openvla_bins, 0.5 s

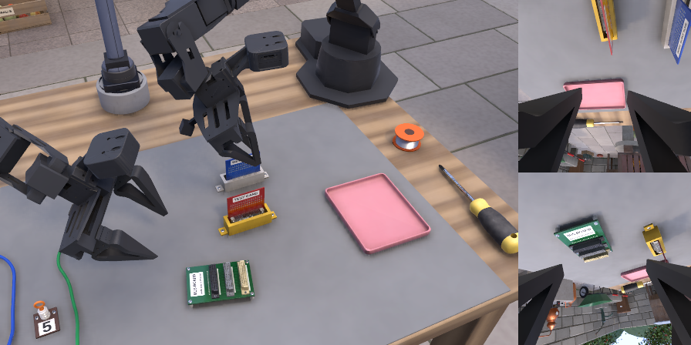R -136 76 639, 70 50 51, 7 -76 65, 66. L -7 -32 677, 50 60 63, -15 -65 74, 36. Camera 583, 0 -73 -68

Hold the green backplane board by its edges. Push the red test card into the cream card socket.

141 171 122 114 140 84 255 94 161 146 123 114 79 139
